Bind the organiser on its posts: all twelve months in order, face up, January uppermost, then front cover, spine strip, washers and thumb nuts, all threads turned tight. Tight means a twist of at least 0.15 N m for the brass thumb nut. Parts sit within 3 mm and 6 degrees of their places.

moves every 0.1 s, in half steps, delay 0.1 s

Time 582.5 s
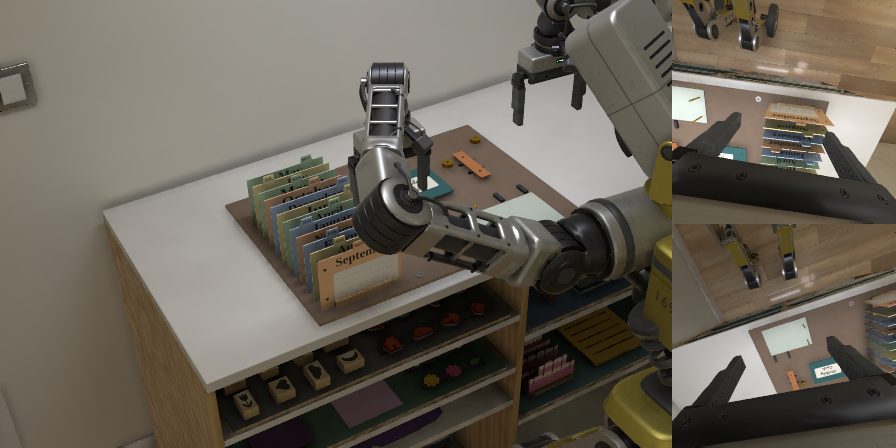C537 R581721619500600500407500462110e652679624 L509737585500600500408500462110e506696515

hold
B500500502
B500500508
B500500516
B500500525
B500500533
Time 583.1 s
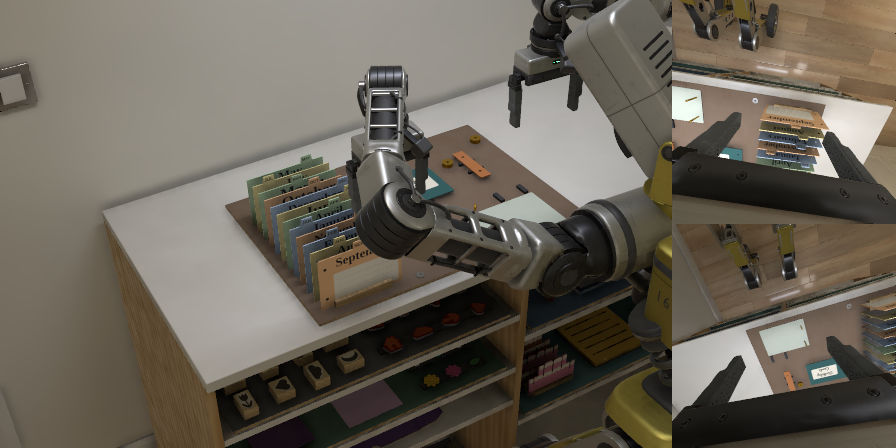C537 R578721618500600500409500459110e650679625 L508737581500600500409500459110e507696512

R498500499 L499500497 B500500540
B500500547
B500500553
B500500559
B500500565
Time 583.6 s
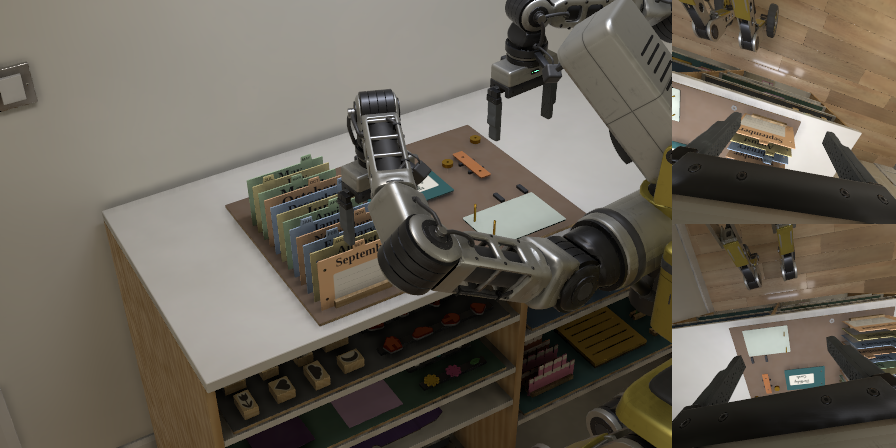C537 R566721608500600500417500444110e636679628 L503737560500600500418500443110e514697493

B500500570
B500500573
B500500576
L501500498 B500500579
B500500581
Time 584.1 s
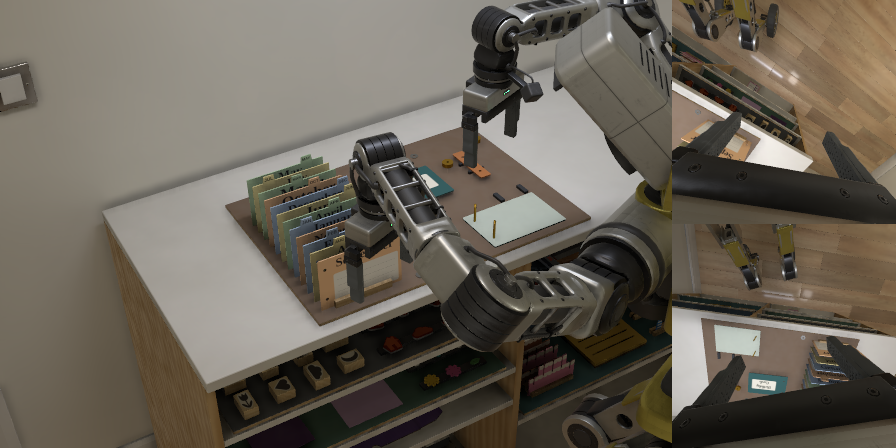C537 R551721590500600500436500423110e613679629 L504737527500600500436500423110e532697465

B500500581
B500500581
B500500580
B500500578
B500500576
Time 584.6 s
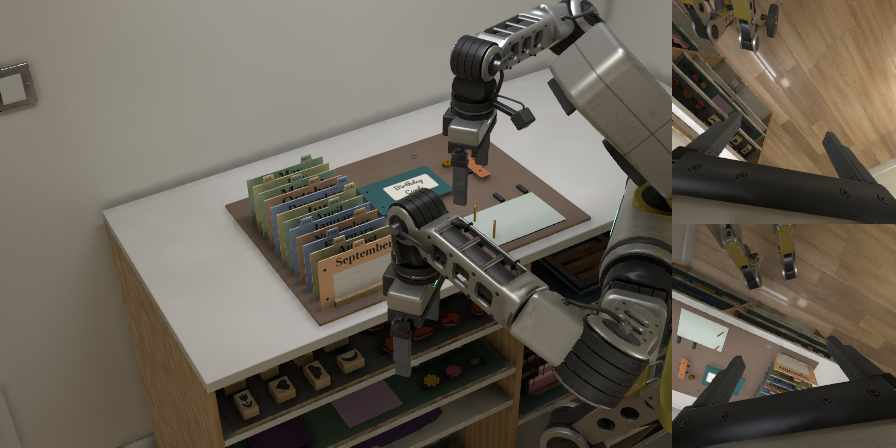C537 R540721566500600500463500407110e588679622 L515737491500600500463500407110e561697441

B500500573
B500500569
B500500564
B500500558
L499500502 B500500552
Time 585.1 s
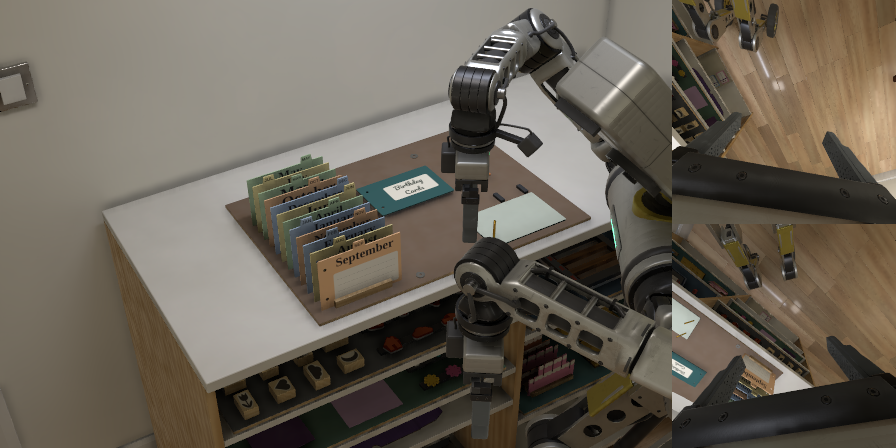C537 R538721543500600500489500401110e568679609 L533737464500600500489500401110e591697428

B500500546
B500500539
B500500531
B500500523
L497500501 B500500515
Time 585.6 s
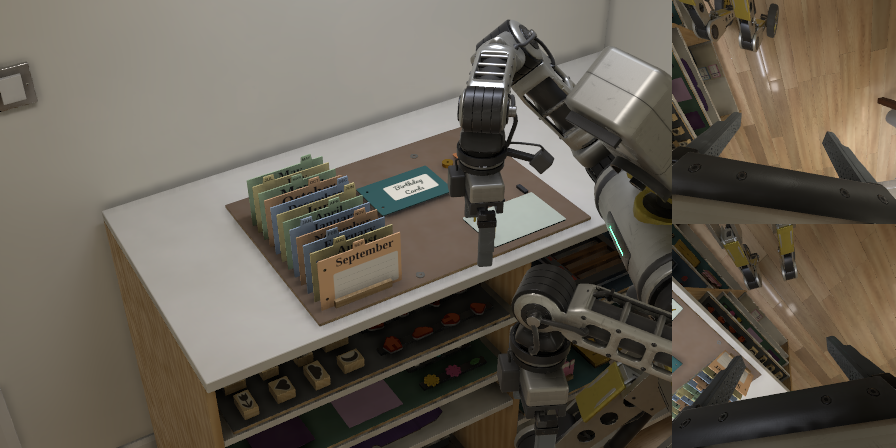C537 R539721530500600500504500400110e558679599 L547737451500600500504500400110e611697424

R499500502 B500500507
B506500502
B519500500
B535500500
B546500500
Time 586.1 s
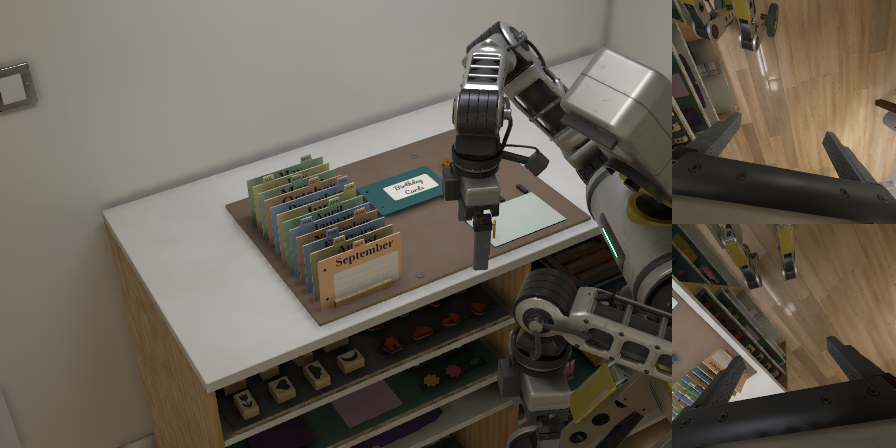C537 R534720528500600500506500400110e553679597 L543737450500600500506500400110e611697424

B549500500
B544500500
B533500500
B516500500
B503500496
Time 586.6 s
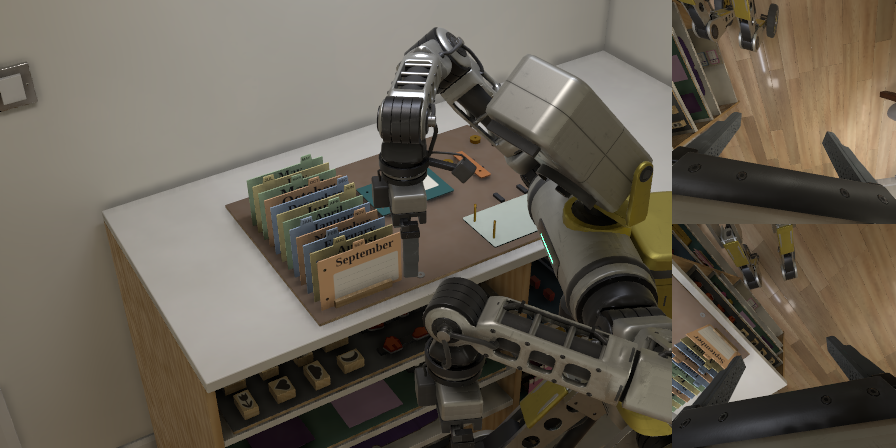C537 R511721527500600500506500400110e530679596 L520738448500600500506500400110e587696423

B498500487
B498500474
L496500502 B499500462
R499500502 B500500452
R501500503 L499500502 B501500444
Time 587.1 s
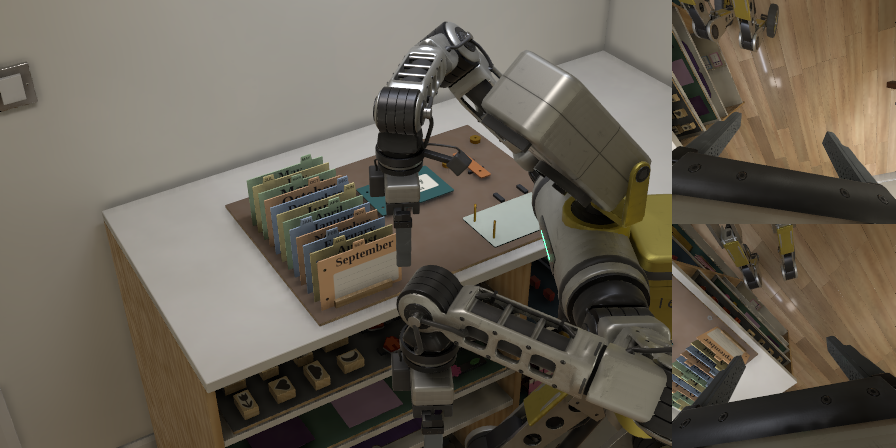C537 R511721535500600500497500400110e533679600 L512737456500600500497500400110e578696424

B501500436
B500500430
B500500426
B500500424
L499500502 B500500424
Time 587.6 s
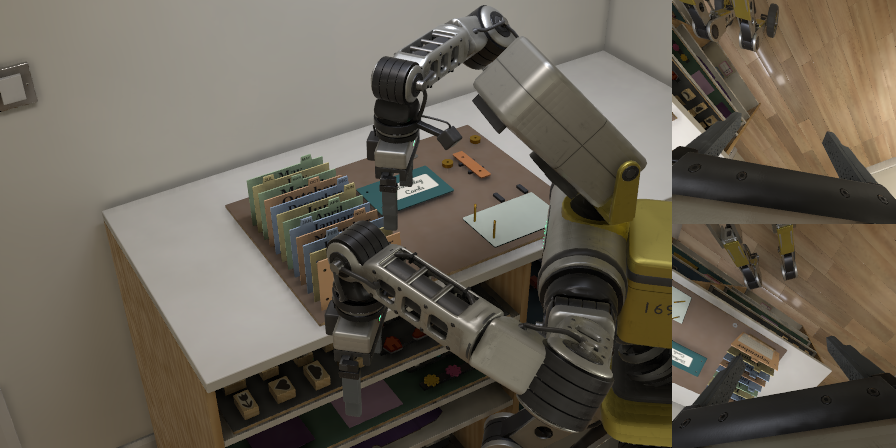C537 R511721557500600500471500404110e550679614 L492737480500600500471500404110e549696432

B500500427
B500500431
B500500437
B500500445
L501500498 B500500454
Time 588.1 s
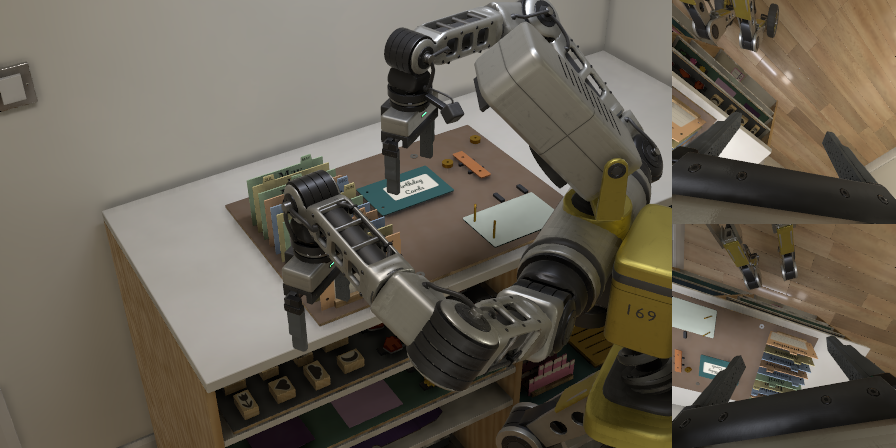C537 R518721579500600500447500415110e571679624 L479737510500600500447500415110e520696449

B500500464
L499500497 B500500476
B500500488
R499500497 L499500497
hold
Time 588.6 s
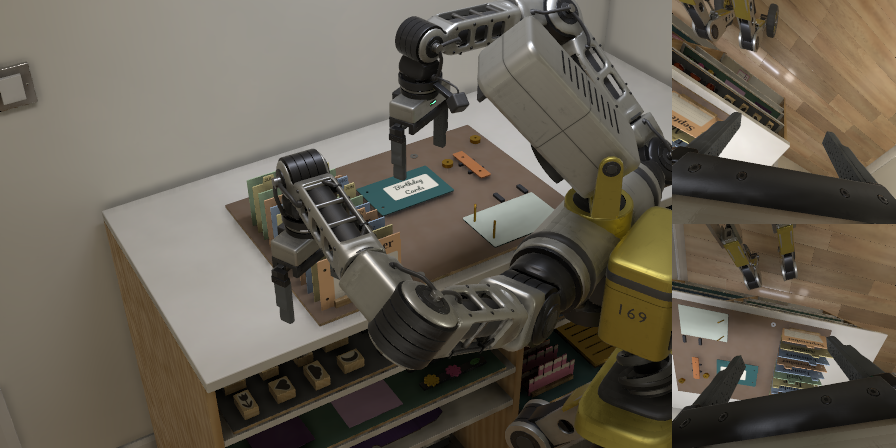C537 R522721587500600500439500421110e581679627 L477737522500600500439500421110e509696459

hold
hold
R499502502500500500460
R499506506496506500460
R496514516488514500460
R490526529478524502460
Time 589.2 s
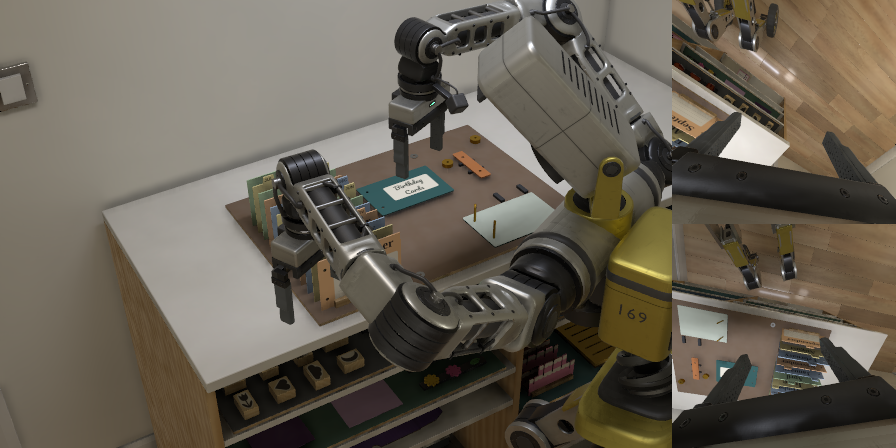C537 R522721587500600499438499422077e581680627 L477737521500600500439500421110e509696458

R486536540471534502460
R484542548466540504478
R483544550463542504500
R482544552463542504500e537544565
R482544552464542503500
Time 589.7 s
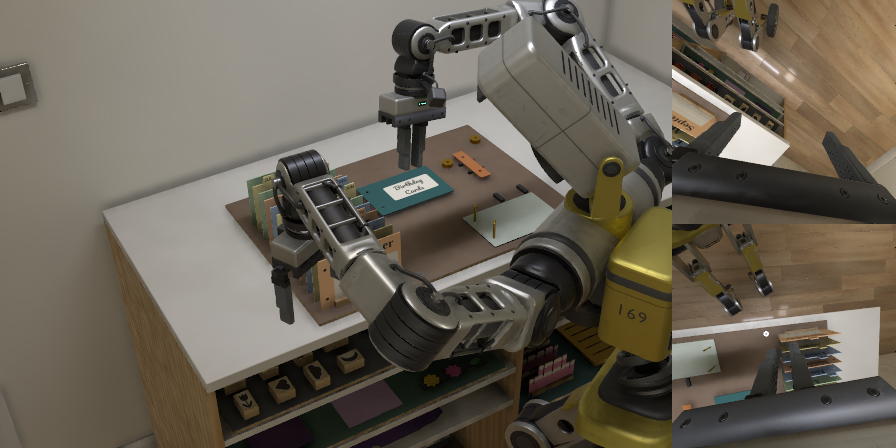C537 R518731598492596472417479449017e586689644 L477737521500600500439500421110e509696458

R479544553463542504500
R478542554463542504500
R478542554463542504500
R478542554465542505500
R477542556465542505500
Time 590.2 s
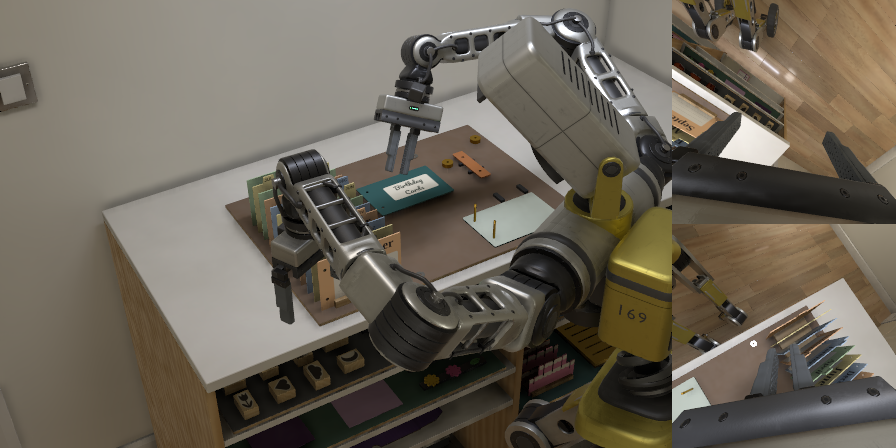C537 R512743612472580447406465496017e598704659 L477737521500600500439500421110e509696458

R477542556463542504500e539550529
R477542553463542504500e536546522
R477542549464542503500
R478542547465542501500
R476540546465544501500
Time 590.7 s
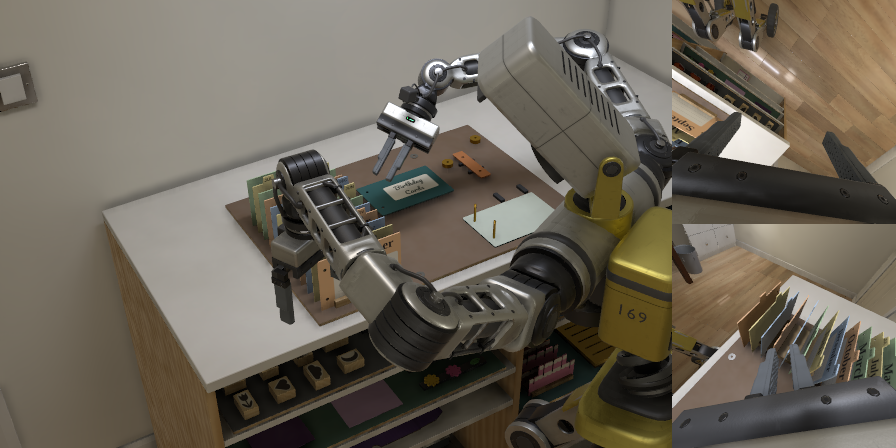C537 R506755627446558439416469545017e608718667 L477737521500600500439500421110e509696458

R476540546465544501500
R476542546466542499500
R475542543466540499500
R475538536470536499500
R470532520479526500500
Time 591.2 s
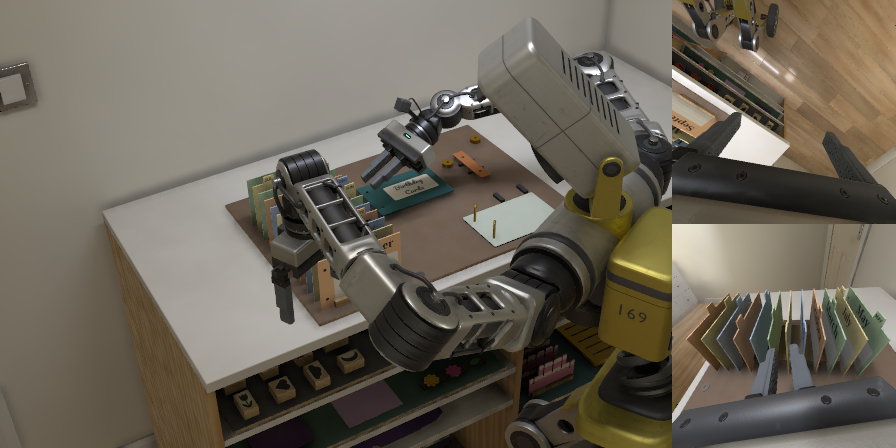C537 R500766640423540450442491581017e613731669 L477737521500600500439500421110e509696458

R465526501488516500500
R463520488
R466514483
R476510486
R484506491
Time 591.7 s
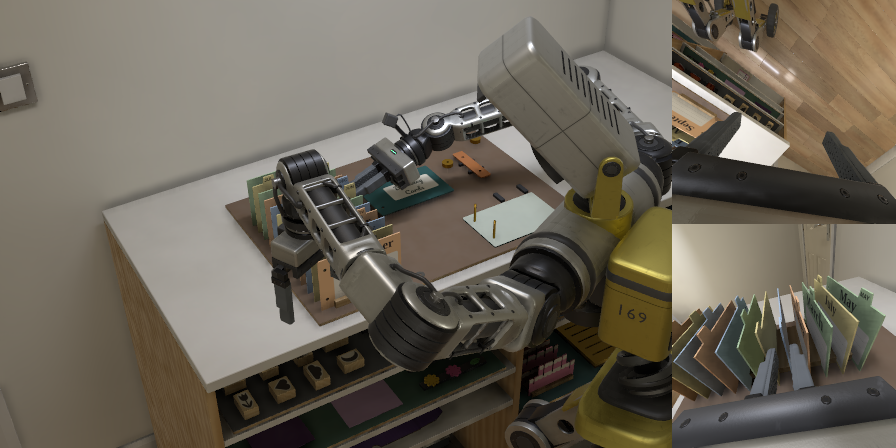C537 R491773641417535457454500589017e606737668 L477737521500600500439500421110e509696458

R493502496
hold
hold
R502500504
R502500508
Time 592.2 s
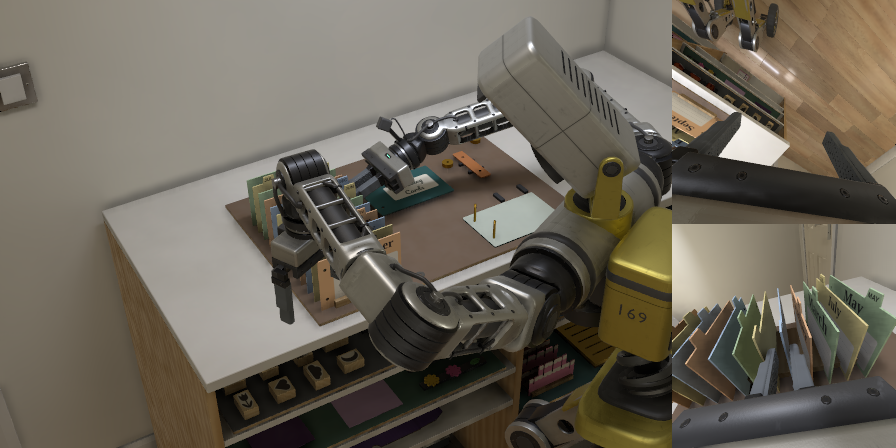C537 R489774640417535457454500589017e604737668 L477737521500600500439500421110e509696458

hold
hold
hold
R501500498500500500483
hold
hold
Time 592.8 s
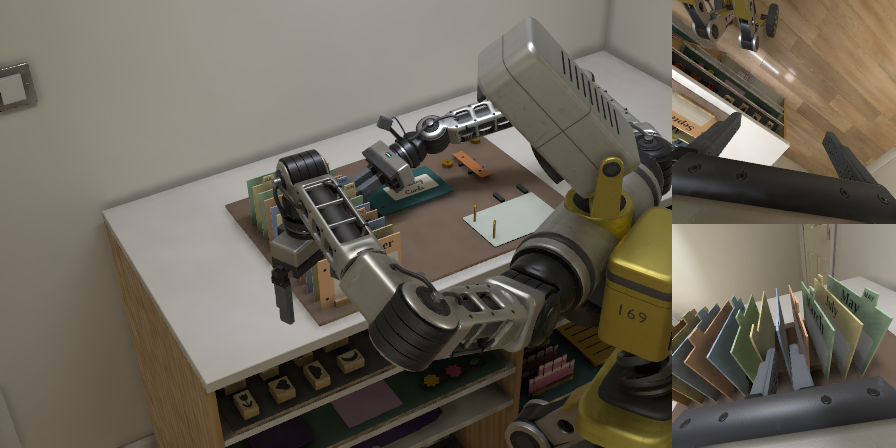C537 R489774640417535457454500589009e605738668 L477737521500600500439500421110e509696458

hold
R501494503
R502484504
R507466504499500502500
R513446510496502500500
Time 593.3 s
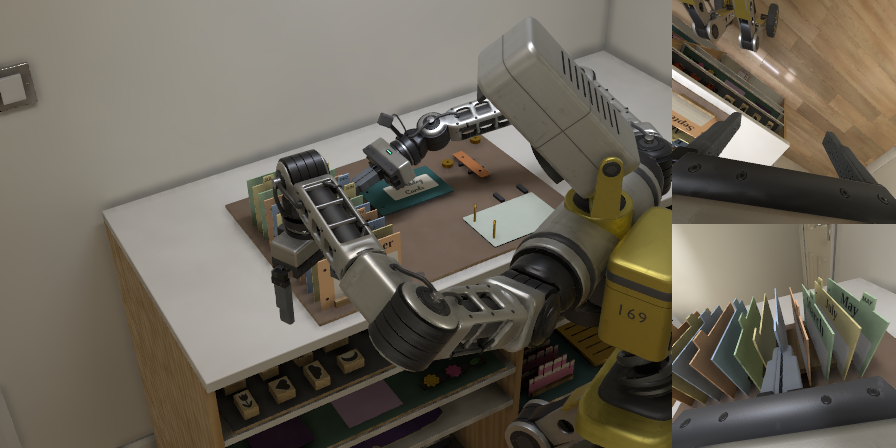C537 R489771641417534457454500589001e605736668 L477737521500600500439500421110e509696458

R522430517489502499500e526454503
R534426526481502496500e539462504
R540426534472504496500
R545428539468506496500
R552434541467506493500
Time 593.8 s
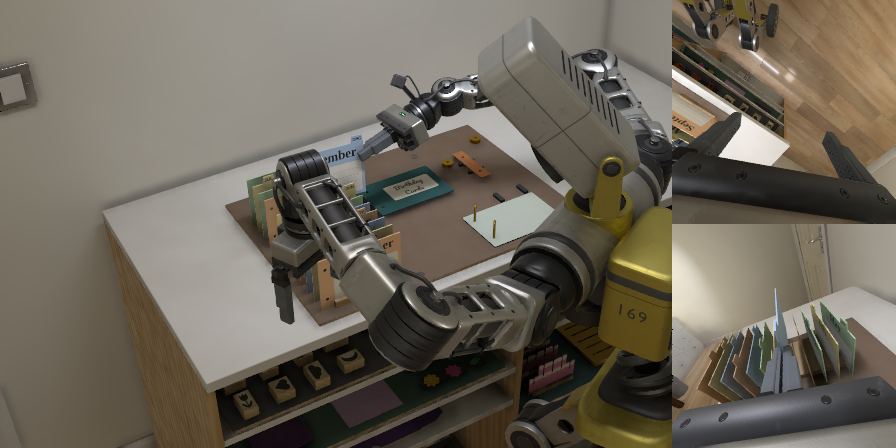C537 R498752648416529454457516589001e614728669 L477737521500600500439500421110e509696458

R560446541466504490500
R568464538467502486500
R579482535469500482500
R587492533470498481500
R588496531471498479500
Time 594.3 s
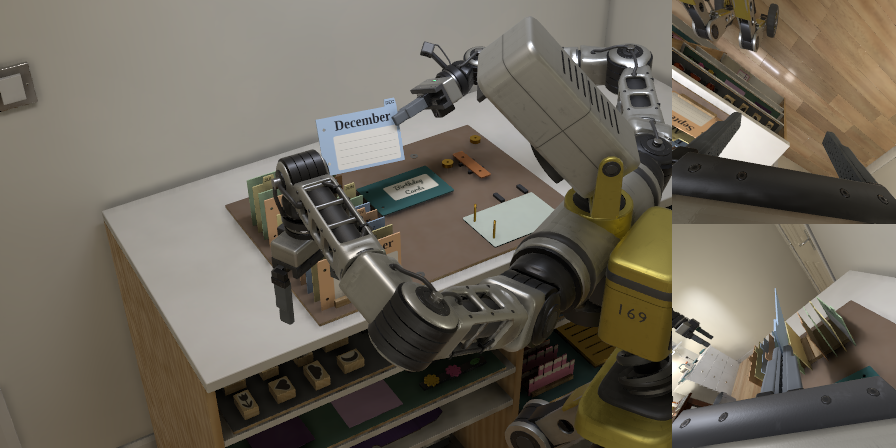C537 R517742658418524448464548580001e630726668 L477737521500600500439500421110e509696458

R587502529471498479500e553502488
R586510523471496479500e552504486
R584522513470498481500
R584538502470498481500
R584548495470498481500
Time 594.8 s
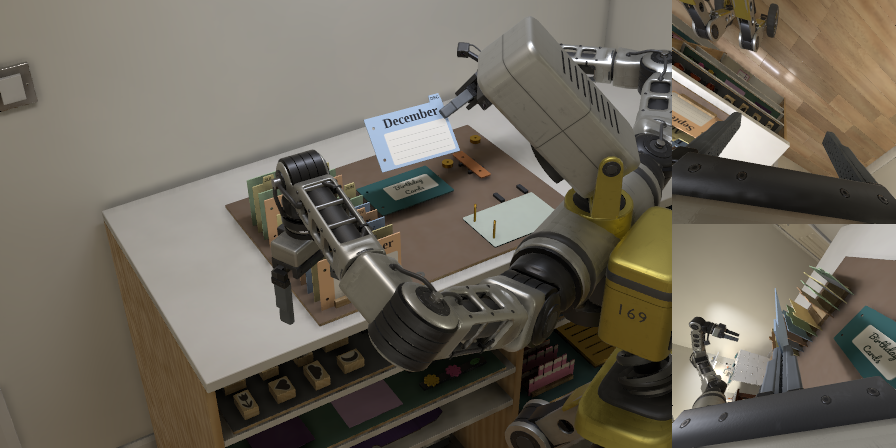C537 R541745664424523440475575561001e646728664 L477737521500600500439500421110e509696458

R582552489469498482500
R583554487469498482500
R582554489469498482500
R582554489469498482500
R580554488469498482500
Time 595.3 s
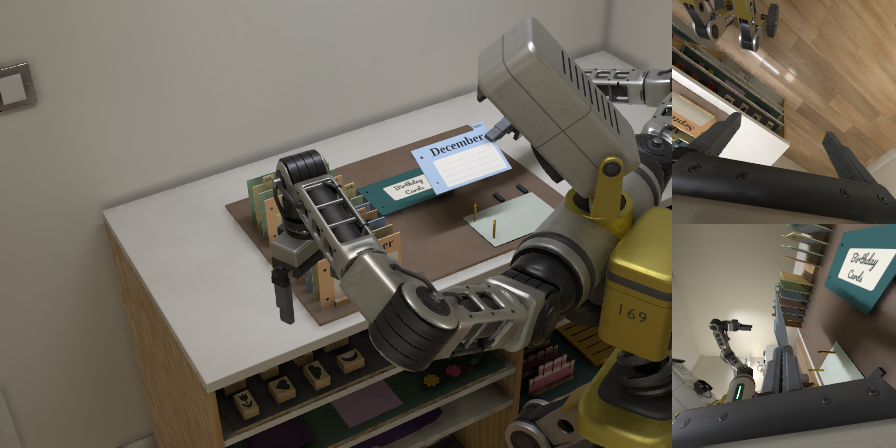C537 R564759661428517433488593535001e660735657 L477737521500600500439500421110e509696458

R579550487469498482500
R576548483469496482500
R565544479473496482500
R549540479480496486500e515506486
R530532483487498490500
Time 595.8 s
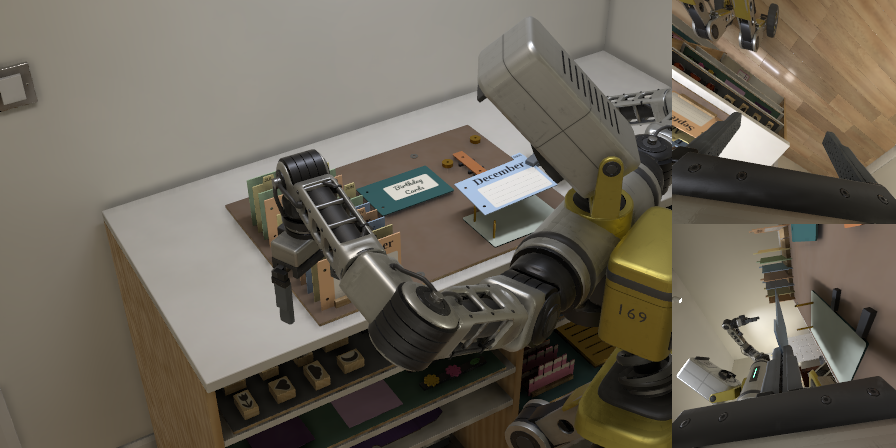C537 R584773656432508428504600508001e668737651 L477737521500600500439500421110e509696458

R513522494
R504514498
R500506500500498500500
hold
R498500499
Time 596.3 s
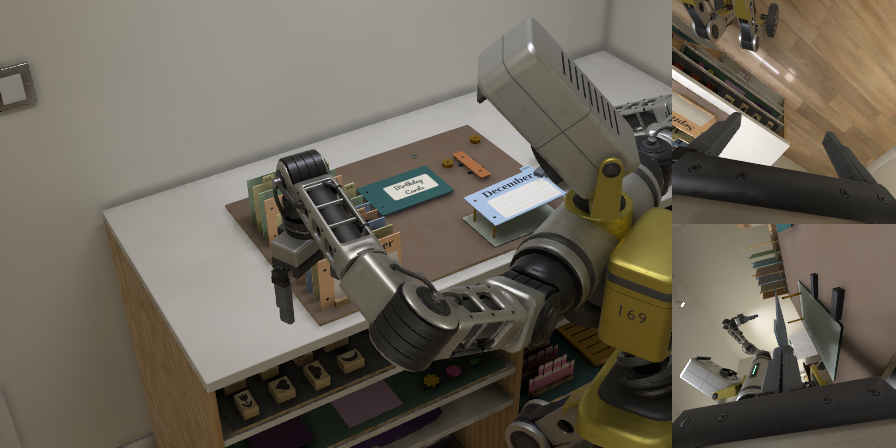C537 R587777655433507426507600504001e669738651 L477737521500600500439500421110e510697458

hold
R499502502
R502506505
R502510505
R501514503
R500518500501500498500
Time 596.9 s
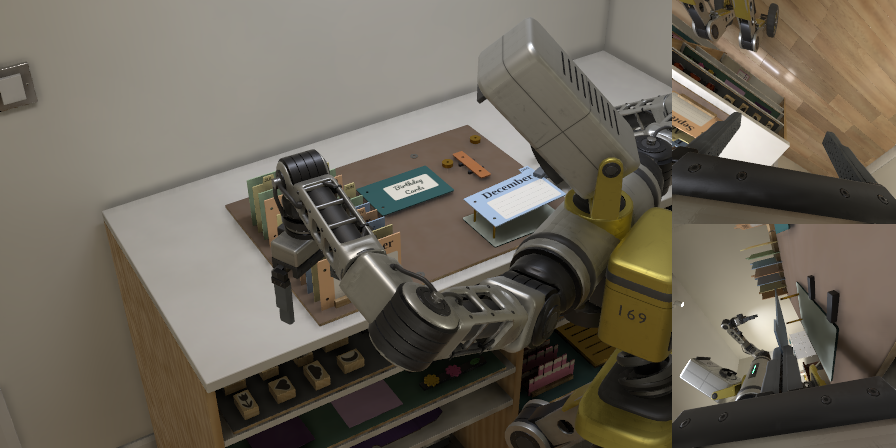C537 R587778655433507426507600504001e668738652 L477737521500600500439500421110e510697458

R500520500504500493500
R498520499507500488500
R497520498507500483500
R498514499505500487500
R499506502503500495500
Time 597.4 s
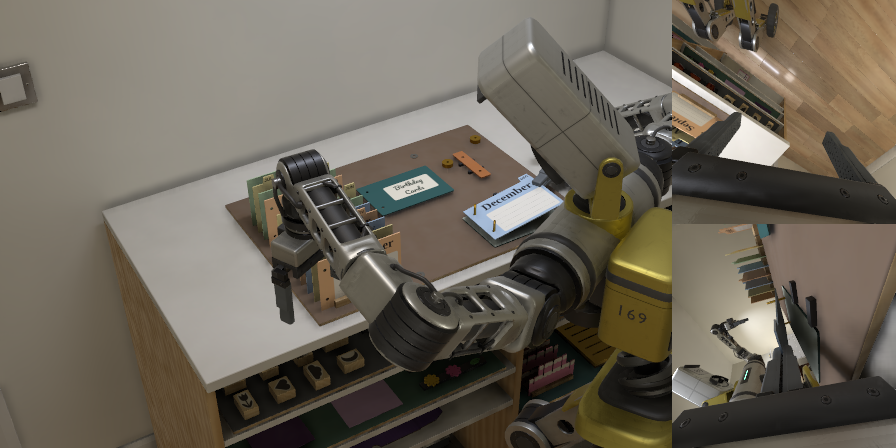C537 R587784655434516427515599508001e667737652 L477737521500600500439500421110e509697458

hold
R500500500
hold
R500500500500500500516
hold
